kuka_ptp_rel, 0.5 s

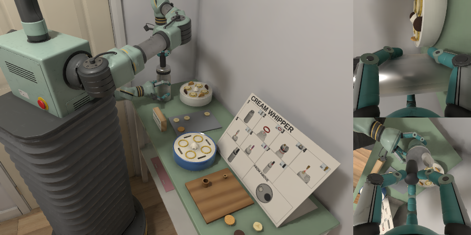R joints 99 16 -90 71 -122 117 -139, 585 -85 292, 0 -1 -100, 90 -44 1, 24, tips 0 -21 145, 17 10 145, -18 10 145. L joints 22 4 -48 85 -31 -25 93, 598 -97 88, 86 -49 -10, -33 -40 -86, 77, tips 0 42 145, 30 -12 144, -55 -36 146. Torso joints 469. Base. Camera -393 -762 813, 67 40 -62, 52 -85 1

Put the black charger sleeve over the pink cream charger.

R: PTP_REL {A1 -0.89, A2 0.51, A3 0.29, A4 0.52, A5 0.12, A6 -0.98, A7 0.28}
R: GRIP(9.5)
L: GRIP(62.3)
